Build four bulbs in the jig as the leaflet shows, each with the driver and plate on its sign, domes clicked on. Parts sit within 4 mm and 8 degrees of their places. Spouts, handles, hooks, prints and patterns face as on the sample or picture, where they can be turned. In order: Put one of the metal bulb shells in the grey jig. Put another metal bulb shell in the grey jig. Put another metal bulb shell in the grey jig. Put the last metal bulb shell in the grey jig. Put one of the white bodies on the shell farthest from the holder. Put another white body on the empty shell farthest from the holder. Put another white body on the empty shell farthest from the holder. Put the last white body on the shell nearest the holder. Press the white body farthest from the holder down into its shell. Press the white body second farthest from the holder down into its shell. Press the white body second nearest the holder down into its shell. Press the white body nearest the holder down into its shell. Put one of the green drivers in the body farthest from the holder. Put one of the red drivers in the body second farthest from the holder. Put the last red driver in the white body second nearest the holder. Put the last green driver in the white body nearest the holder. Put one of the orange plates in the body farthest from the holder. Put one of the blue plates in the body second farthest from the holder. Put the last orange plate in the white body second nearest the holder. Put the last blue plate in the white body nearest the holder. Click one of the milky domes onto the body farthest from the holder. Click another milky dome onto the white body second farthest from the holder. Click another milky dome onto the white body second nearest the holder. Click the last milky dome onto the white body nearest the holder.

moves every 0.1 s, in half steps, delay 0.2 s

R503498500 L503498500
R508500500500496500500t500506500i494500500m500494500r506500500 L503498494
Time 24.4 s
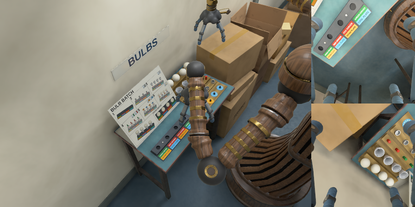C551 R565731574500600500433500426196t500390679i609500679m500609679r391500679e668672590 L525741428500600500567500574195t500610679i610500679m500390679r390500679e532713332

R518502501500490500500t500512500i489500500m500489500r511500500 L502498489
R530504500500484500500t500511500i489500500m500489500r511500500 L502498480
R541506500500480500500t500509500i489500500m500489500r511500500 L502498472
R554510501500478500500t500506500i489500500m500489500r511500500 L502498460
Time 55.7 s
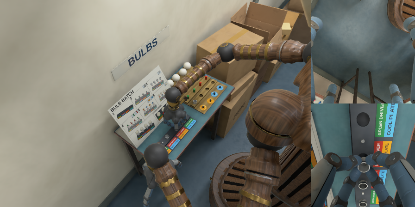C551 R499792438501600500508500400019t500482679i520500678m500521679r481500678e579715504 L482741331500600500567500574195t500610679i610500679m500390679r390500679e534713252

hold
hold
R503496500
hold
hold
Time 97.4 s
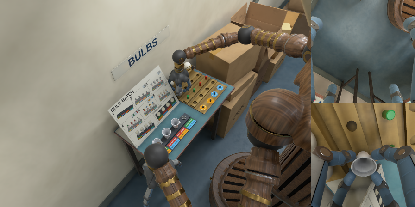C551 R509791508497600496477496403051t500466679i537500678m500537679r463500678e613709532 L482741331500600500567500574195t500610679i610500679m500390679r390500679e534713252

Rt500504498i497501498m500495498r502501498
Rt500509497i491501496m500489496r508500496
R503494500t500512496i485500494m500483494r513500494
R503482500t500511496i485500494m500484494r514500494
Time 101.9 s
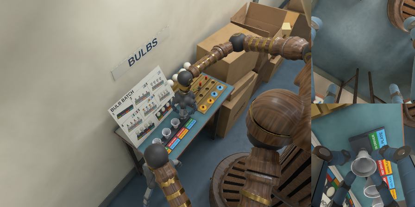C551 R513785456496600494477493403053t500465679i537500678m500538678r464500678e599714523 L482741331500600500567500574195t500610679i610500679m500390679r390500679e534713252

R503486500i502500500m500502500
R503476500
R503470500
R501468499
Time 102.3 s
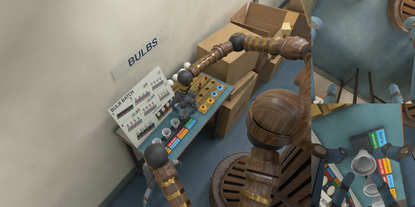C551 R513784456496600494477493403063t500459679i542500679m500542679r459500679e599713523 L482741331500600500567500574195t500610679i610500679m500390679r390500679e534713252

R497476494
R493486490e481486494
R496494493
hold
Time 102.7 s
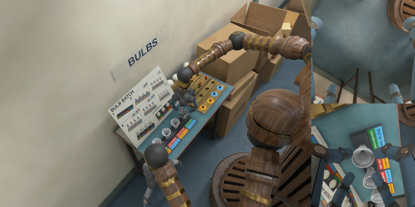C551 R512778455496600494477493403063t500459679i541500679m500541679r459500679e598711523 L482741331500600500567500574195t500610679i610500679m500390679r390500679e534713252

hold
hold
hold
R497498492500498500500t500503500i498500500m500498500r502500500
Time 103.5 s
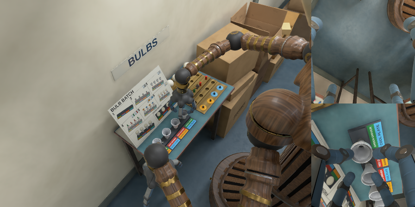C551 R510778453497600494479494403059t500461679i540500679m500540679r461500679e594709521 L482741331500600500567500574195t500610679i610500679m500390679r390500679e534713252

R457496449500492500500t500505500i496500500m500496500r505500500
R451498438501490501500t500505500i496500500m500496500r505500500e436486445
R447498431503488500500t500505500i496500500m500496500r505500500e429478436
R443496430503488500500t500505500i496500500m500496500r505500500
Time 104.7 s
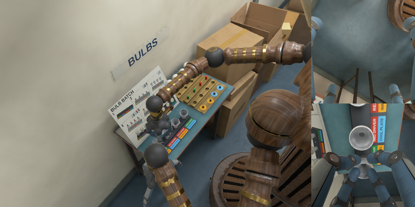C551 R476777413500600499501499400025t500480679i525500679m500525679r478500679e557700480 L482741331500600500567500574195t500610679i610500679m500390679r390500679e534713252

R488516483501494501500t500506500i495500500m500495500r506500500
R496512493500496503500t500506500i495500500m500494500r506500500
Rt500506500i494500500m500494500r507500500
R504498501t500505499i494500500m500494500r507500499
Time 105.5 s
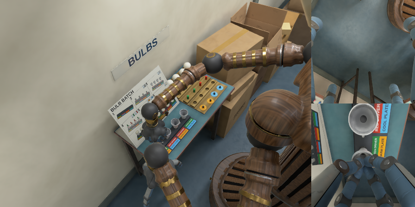C551 R470780406500600500508500400003t500491680i514500681m500513680r488501682e553700469 L482741331500600500567500574195t500610679i610500679m500390679r390500679e534713252

R504536501t500507496i492500495m500493495r511500494
R504536501t500506497m500494496r509500495
R504544501t500506496m500493496r508500495e501516484
R504546501i495500497e498512484
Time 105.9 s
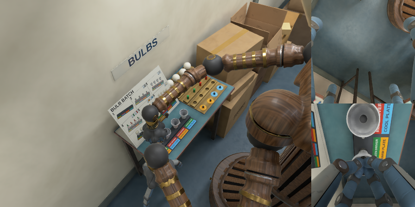C551 R470785406500600500508500400001t500491680i511501680m500512680r490501681e554703468 L482741331500600500567500574195t500610679i610500679m500390679r390500679e534713252

R504542501t500505497m500494497r507501496e500514486
Rt500510495i491501494m500489494r512500493e502520486
R506524500t500519488i478500485m500476484r525500483
R506504500t500527482i467500475m500465474r536500472
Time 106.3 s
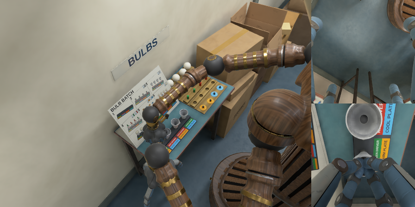C551 R470787406499600499508499400001t500490680i510500679m501511679r491501680e554703467 L483741331500600500567500574195t500610679i610500679m500390679r390500679e534713252

R507482501i467500474m500465473
R511460505t500527482r537499471
R523450519i466499474m499465473
R537458537e511484549
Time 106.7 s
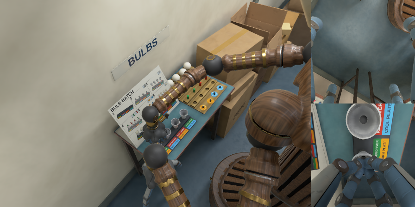C551 R470785406500600500508500400000t500492679i510501679m501511679r491501680e554703468 L482741331501600500567500574195t500610679i610500679m500390679r390500679e534713252

R547478552e523494563
R553496561e530504567
R548510554t500524484i469500478m500468477r534499475e531516554
R538518541t500517489i478500485m500476484r526500483e525518537
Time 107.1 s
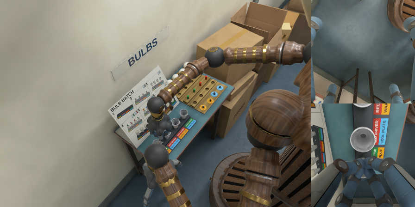C551 R478778415499600500508500400000t500492679i510501679m501511679r491501680e558701480 L482741331500600500567500574195t500610679i610500679m500390679r390500679e534713252

R522524521t500511493i487501492m501485491r517500490
R507526507t500504497i496501497m501495497r507501496
R503530500t500504497i497501498m501495497r506501496
R503532500t500504497
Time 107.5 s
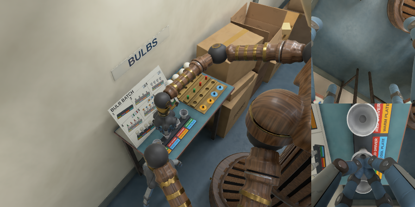C551 R485783422500600500508500400001t500491680i511501679m501511679r490502680e564704490 L482741331500600500567500574195t500610679i610500679m500390679r390500679e534713252

R504536501m501495497
R504542501t500513492i485500490m501482489r518500489
R503538503t500522486i473500480m500470479r530499478
R504540501t500526483i468500476m500465474r535499473
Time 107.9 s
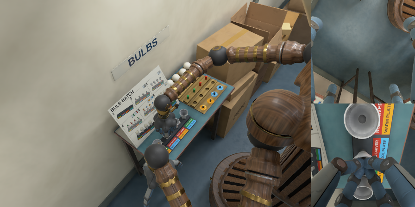C551 R485787422500600499508499400002t500490679i510501678m501512679r491502679e564707489 L482741331500600500567500574195t500610679i610500679m500390679r390500679e534713252

R504540501t500526483i468500476r535499473
R506536500t500526483
R506520500r535499473
R506502500e496492499
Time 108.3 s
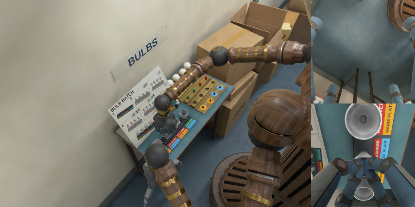C551 R484788422500600499508499400000t500491679i509501677m501511678r492502679e564707489 L483741331500600500567500574195t500610679i610500679m500390679r390500679e534713252

R507480501m499465474
R510458507t500527483i467499476r536498473
R522450521m499464474
R536462534t500527482r537498472
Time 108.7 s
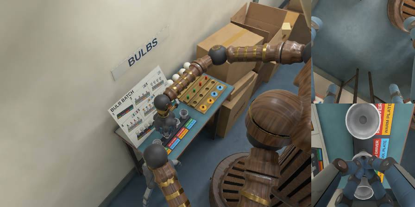C551 R485785422500600500508500400000t500492679i510501678m501511679r492502679e564706490 L482741331500600500567500574195t500610679i610500679m500390679r390500679e534714252

R547480549
R551494559e541500555
R548508554
R538518541t500524483i470499478m499467476r534498475
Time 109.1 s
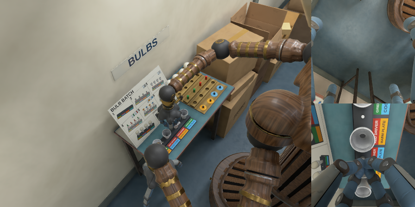C551 R493778431499600500508500400000t500492680i510501678m501511679r492502680e570704499 L482741331500600500567500574195t500610679i610500679m500390679r390500679e534713252

R521526522t500518488i478500485m500475484r525499483
R507528507t500511493i487500492m500484491r516499490
R501530499t500505497i496501498m501494496r507500496
R501532499t500504497i497500498m500495497r506500497
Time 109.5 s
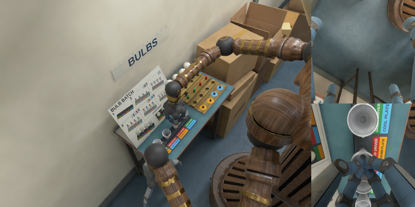C551 R499783439500600499508499400001t500492680i510501678m501512679r491502680e578706508 L482741331500600500567500574195t500610679i610500679m500390679r390500679e534713252

R503534500t500509495i491500495m500489493r512500493
R504538501t500518489i478500486m500475484r525499483
R504536501t500526482i468500475m499465474r536499472e498510493
R504540501t500526482i468500475m499465474
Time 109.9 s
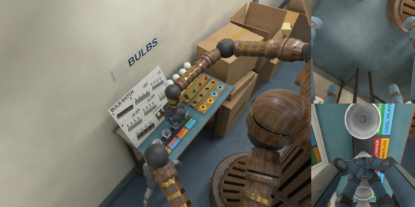C551 R499787438500600499508499400001t500491680i510501678m501512679r492502680e578709506 L482741331500600500567500574195t500610679i610500679m500390679r390500679e534713252

Rt500526482m499465474
R506536500i468500476
R506520500r536499472
R506502500t500527482i468499476m499465474r536498472
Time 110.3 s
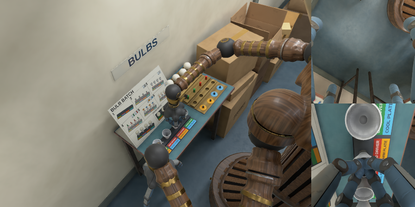C551 R499788439500600499508499400000t500491679i509501677m501511678r492502679e578709507 L482741331500600500567500574195t500610679i610500679m500390679r390500679e534713252

R506480500
R510458504
R522452518
R535462536e525482535
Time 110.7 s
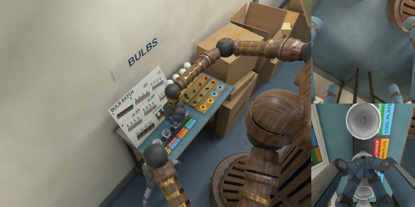C551 R499785439500600500508499400000t500491680i509501678m501511679r492502679e578708507 L482741332500600500567500574195t500610679i610500679m500390679r390500679e534713252

R547480552e540488545
R553494561e551498548
R548508554e549508538
R537518540e538510524
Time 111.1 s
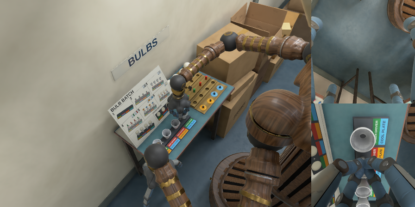C551 R507778448500600500508500400000t500491680i509501678m501511679r492502679e584705515 L482741331500600500567500574195t500610679i610500679m500390679r390500679e534713252

R522526521t500522486i474500482m499471480r529499479
R507528507t500515491i483500489m500480488r521499487
R501530501t500509495i492501495m500489494r511499493
R501532499t500505497i497501499m500494497r506499497
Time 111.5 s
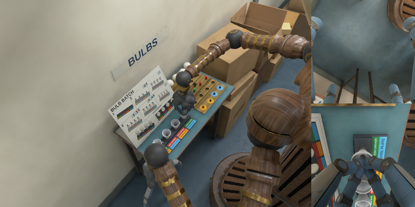C551 R513782455500600499508499400001t500491680i509501678m501512679r492502679e593707522 L482741331500600500567500574195t500610679i610500679m500390679r390500679e534713252

R503534500t500509495i491500495m499488494r512499493
R503536500t500518489i478500486m499475484r525498483
R504536501t500527482i468500476m499465474r536499472
R504540501i468500476m499465474r536499472
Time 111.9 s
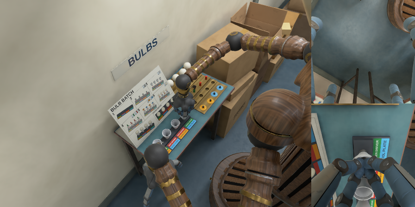C551 R513787455500600500508500400001t500491680i510501678m501511679r491502680e594710521 L482741331500600500567500574195t500610679i610500679m500390679r390500679e534713252

Ri468500476
R504536498t500527482
R504520498i468500476m499465474r536499472
R506500500e494492500
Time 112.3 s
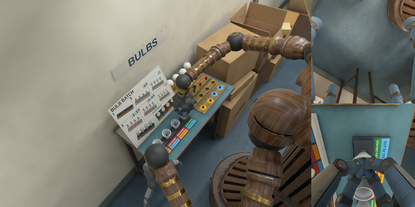C551 R513788455500600499507499400000t500491680i508500677m501510679r492501679e594710521 L482741331500600500567500574195t500610679i610500679m500390679r390500679e534713252

R506474500
R504452498
R504460498r537498472
R504484498
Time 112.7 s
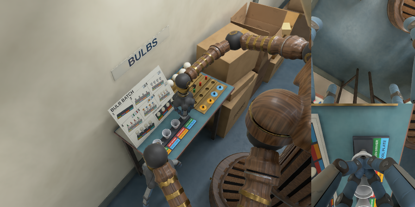C551 R513784455500600499508499400000t500491680i509500678m501511679r492502679e594709521 L482741332500600500567500574195t500610679i610500679m500390679r390500679e534713252

hold
hold
hold
hold
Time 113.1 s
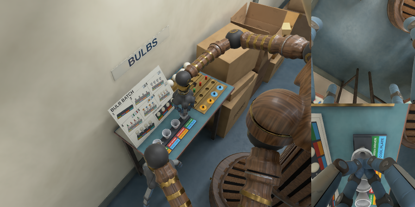C551 R513781455500600500508500400001t500491680i509500678m501511679r492502680e593706522 L482741331500600500567500574195t500610679i610500679m500390679r390500679e534713252

R507498510t500523484i472500479m498469477r532498476
R512500522t500502496i491500491m498488489r509497491
R517500538t500486498i514501500m498511498r486497498
R523502549t500480500i522501502m498521501r476497502
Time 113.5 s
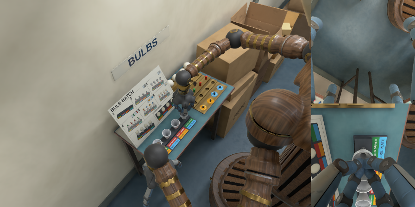C551 R514781456500600500508500400001t500491680i509500678m501511679r492502680e594706522 L482741331500600500567500574195t500610679i610500679m500390679r390500679e534713252

R529502563t500484501m499519502r479498501e542490531
R532502574t500490500r487500501
R535502585i504500500
R540504589m500501500
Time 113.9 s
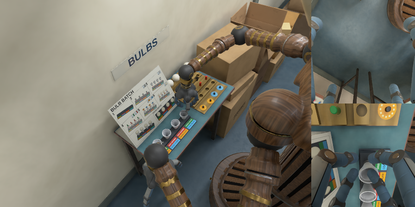C551 R518781469500600500508500400037t500472680i528501679m500529679r472498679e602706528 L482741331500600500567500574195t500610679i610500679m500390679r390500679e534713252

R540506592
R540506592i500499500m500499500r500501500e562490528
R537508589t500501500e559488525
R535508582i499499500r501501500e553492520
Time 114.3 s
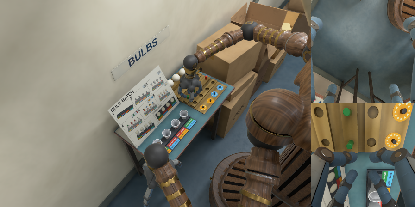C551 R525782486500600499508499400042t500470678i530501678m500531679r470499679e617705536 L482741331500600500567500574195t500610679i610500679m500390679r390500679e534713252

R530510570
R527512559
R520514543
R514514526
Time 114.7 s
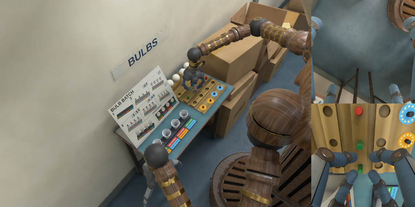C551 R533785506500600499508499400040t500471678i530500678m500530679r470500679e630703541 L482741331500600500567500574195t500610679i610500679m500390679r390500679e534714252

R507510512
hold
hold
hold
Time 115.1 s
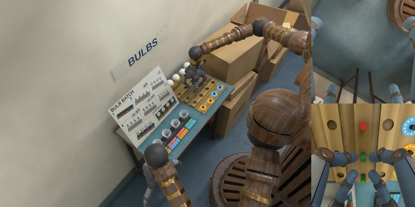C551 R535787511500600499508499400040t500471678i529500678m500530679r471500679e635704541 L482741331500600500567500574195t500610679i610500679m500390679r390500679e534714252

R501514499t500502500i498500500m500498500r502500500
R501528499t500504500i496500500m500495500r504500500
R503530500r504500500
R503524500t500504500i496500500m500495500r505500500
